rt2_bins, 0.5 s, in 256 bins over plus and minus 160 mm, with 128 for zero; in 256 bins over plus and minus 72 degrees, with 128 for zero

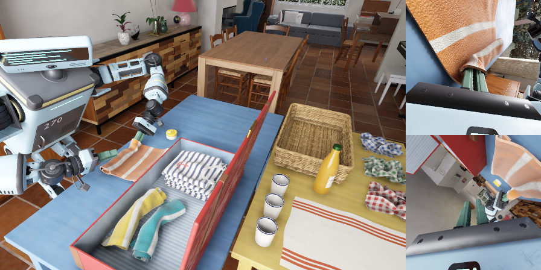R 546 -123 150, 38 92 -10, -54 14 -83, 13. L 461 98 32, -1 -80 -60, -38 -55 74, 5. Base. Camera 1163 -676 740, -35 77 -54, 90 43 4

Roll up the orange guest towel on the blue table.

0 101 131 118 81 56 174 225 128 128 128 128 128 128 255 128 128 128
